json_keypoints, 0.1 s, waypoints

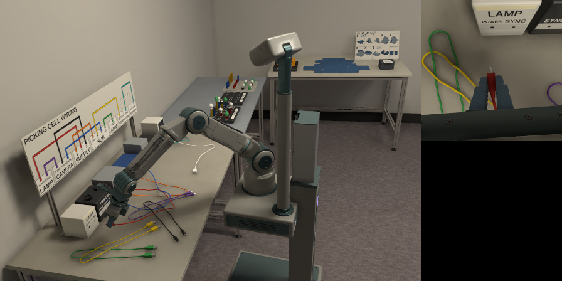R 560 469 76, 45 7 -89, 17 -99 1, 11. Base. Camera -282 1405 980, 34 -83 -44, -94 -34 -8
{"arm": {"points": [505.3, 460.8, 182.6, 556.9, 484.2, 75.7, 562.2, 453.4, 76.1]}, "base": [0.0, 0.0, 0.000]}

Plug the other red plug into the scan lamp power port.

{"arm": {"points": [533.9, 465.7, 167.1, 587.6, 482.1, 60.6, 590.1, 462.3, 60.7]}, "base": [0.0, 0.0, -0.001]}
